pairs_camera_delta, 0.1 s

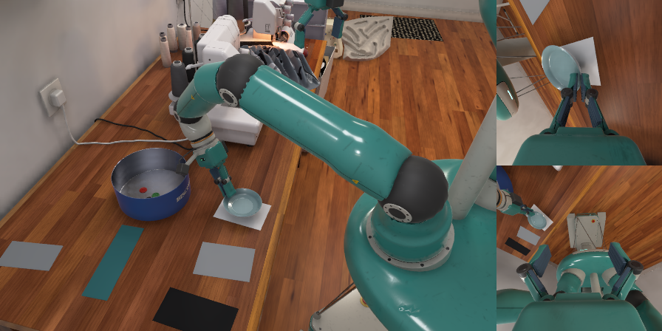R 160 -284 875, 0 75 66, 86 -34 38, 96. L -53 66 1001, 40 86 32, -66 3 76, 5. Camera 759, 0 -75 -66

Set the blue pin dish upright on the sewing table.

R: position x=+0 y=+0 z=+0 | L: position x=+0 y=+8 z=+7 grip=-5
